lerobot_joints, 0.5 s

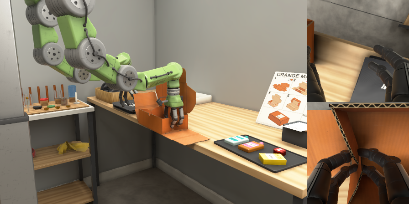R joints -13 14 32 50 142 115 67, 566 -82 853, 4 1 -100, 3 100 1, 0, tips 18 -7 146, 18 6 141, -18 6 144, -18 -6 145. L joints 15 1 42 62 58 -134 -39, 520 281 897, 4 -14 -99, -23 96 -14, 111, tips 19 37 149, 18 -91 138, -18 -92 138, -18 29 147. Torso joints 775. Base. Camera -162 -1004 1211, 54 82 -21, 83 -55 -1
{"right_j1.pos": -13.4, "right_j2.pos": 13.7, "right_j3.pos": 32.1, "right_j4.pos": 50.2, "right_j5.pos": 141.7, "right_j6.pos": 115.1, "right_j7.pos": 66.8, "right_grip.pos": 0, "right_thumb_x.pos": 18.0, "right_thumb_y.pos": -6.9, "right_thumb_z.pos": 146.0, "right_index_x.pos": 18.4, "right_index_y.pos": 5.7, "right_index_z.pos": 140.8, "right_middle_x.pos": -18.4, "right_middle_y.pos": 6.2, "right_middle_z.pos": 144.5, "right_ring_x.pos": -18.4, "right_ring_y.pos": -6.4, "right_ring_z.pos": 145.0, "left_j1.pos": 15.2, "left_j2.pos": 1.3, "left_j3.pos": 42.3, "left_j4.pos": 62.0, "left_j5.pos": 58.4, "left_j6.pos": -134.3, "left_j7.pos": -39.3, "left_grip.pos": 88, "left_thumb_x.pos": 18.7, "left_thumb_y.pos": 36.7, "left_thumb_z.pos": 149.5, "left_index_x.pos": 18.4, "left_index_y.pos": -90.6, "left_index_z.pos": 138.2, "left_middle_x.pos": -18.4, "left_middle_y.pos": -91.8, "left_middle_z.pos": 138.1, "left_ring_x.pos": -18.4, "left_ring_y.pos": 29.4, "left_ring_z.pos": 146.6, "t1.pos": 775.2, "forward.pos": 0.0, "left.pos": 0.0, "turn_left.pos": 0.0}

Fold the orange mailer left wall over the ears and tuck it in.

{"right_j1.pos": -13.2, "right_j2.pos": 15.6, "right_j3.pos": 29.1, "right_j4.pos": 47.7, "right_j5.pos": 143.6, "right_j6.pos": 112.6, "right_j7.pos": 67.6, "right_grip.pos": 0, "right_thumb_x.pos": 18.0, "right_thumb_y.pos": 19.5, "right_thumb_z.pos": 129.4, "right_index_x.pos": 18.4, "right_index_y.pos": -18.8, "right_index_z.pos": 126.8, "right_middle_x.pos": -18.4, "right_middle_y.pos": -29.5, "right_middle_z.pos": 120.1, "right_ring_x.pos": -18.4, "right_ring_y.pos": 31.2, "right_ring_z.pos": 120.0, "left_j1.pos": 15.0, "left_j2.pos": 2.0, "left_j3.pos": 42.0, "left_j4.pos": 61.5, "left_j5.pos": 58.2, "left_j6.pos": -134.1, "left_j7.pos": -39.3, "left_grip.pos": 73, "left_thumb_x.pos": 18.7, "left_thumb_y.pos": 26.6, "left_thumb_z.pos": 145.5, "left_index_x.pos": 18.4, "left_index_y.pos": -80.2, "left_index_z.pos": 144.3, "left_middle_x.pos": -18.4, "left_middle_y.pos": -69.0, "left_middle_z.pos": 150.4, "left_ring_x.pos": -18.4, "left_ring_y.pos": 29.0, "left_ring_z.pos": 146.8, "t1.pos": 773.9, "forward.pos": 0.0, "left.pos": -0.1, "turn_left.pos": 0.0}
